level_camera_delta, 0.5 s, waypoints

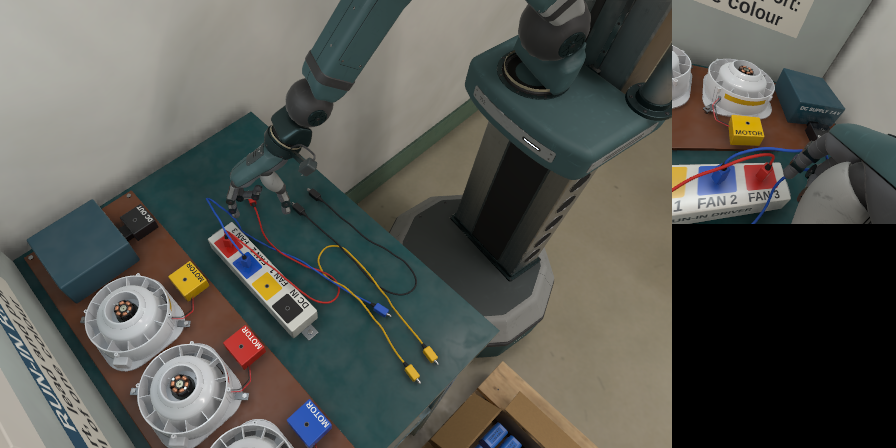R -146 797 528, 6 97 -24, -100 5 -5, 54, tips 15 0 124, 15 93 125, 6 44 75. Camera 914, -1 85 53, 100 1 0

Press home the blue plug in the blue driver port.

R510502500518472505501t500500500i500500500m500500500
